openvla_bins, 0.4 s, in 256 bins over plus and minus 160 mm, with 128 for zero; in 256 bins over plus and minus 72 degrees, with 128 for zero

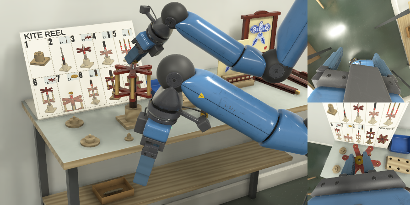R -64 -141 1459, -55 46 70, 65 -29 70, 27. L -17 136 999, -27 86 43, 17 -39 90, 94. Base. Camera 675, 1 -92 -40

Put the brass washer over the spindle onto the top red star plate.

126 130 131 128 128 128 57 128 128 128 128 128 128 255 128 128 128
